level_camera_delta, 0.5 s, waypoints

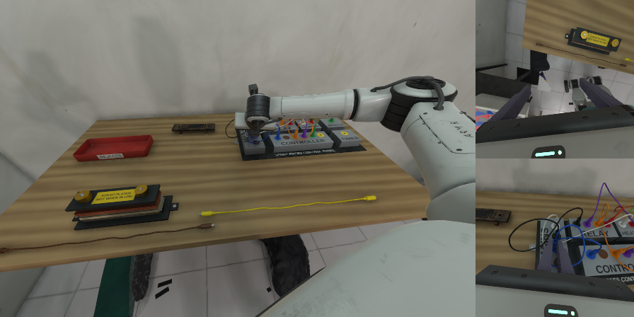R 59 372 586, 2 71 71, 100 1 -5, 12. L -449 153 60, 0 100 0, 88 0 48, 128. Base. Head -29 42. Camera 439, 0 66 75, 100 0 0

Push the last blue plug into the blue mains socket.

R511497495500500500488 L500500500
